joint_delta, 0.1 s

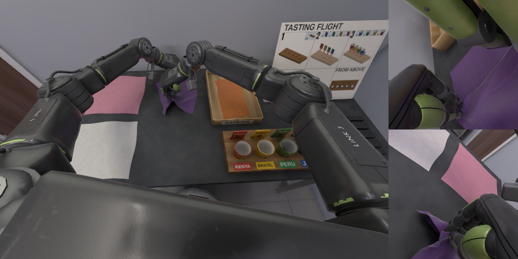R joints 78 -3 -86 60 97 -56 -43, 495 173 70, 9 1 -100, -12 99 0, 0, tips 14 55 118, 21 59 126, 3 57 125, -13 53 122, -28 54 109. L joints 67 35 -70 59 92 -48 -60, 660 213 28, 30 10 -95, -39 92 -3, 0, tips 14 -44 125, 22 -53 126, 5 -50 126, -13 -47 121, -28 -49 109. Torso joints 436. Base. Head 10 60. Camera 90 14 538, 49 9 -87, 17 -98 0

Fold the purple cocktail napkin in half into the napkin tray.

Rt506520487i499477490m502491496r500499500l500500500 L507494504487512480471501t503479492i497516494m500507497l500499500 B500500500 E500500
